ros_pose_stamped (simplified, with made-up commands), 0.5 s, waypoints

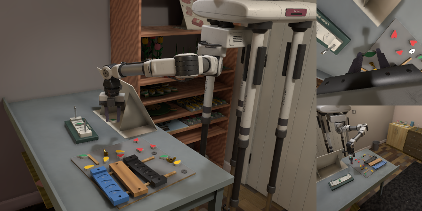R 708 -84 127, -1 0 -100, -87 49 1, 40. Base. Camera 1135 1133 677, -45 -82 -35, -88 47 3
pose: {position: {x: 0.7082, y: -0.0838, z: 0.1269}, orientation: {x: 0.507, y: -0.862, z: -0.003, w: 0.001}}
gripper: {position: 0.0400}
base: {forward: 0.0000, left: 0.0000, turn_left: 0.000}

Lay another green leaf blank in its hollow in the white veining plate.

pose: {position: {x: 0.7696, y: -0.1867, z: 0.1452}, orientation: {x: 0.595, y: -0.803, z: 0.001, w: -0.003}}
gripper: {position: 0.0359}
base: {forward: -0.0001, left: 0.0002, turn_left: 0.000}
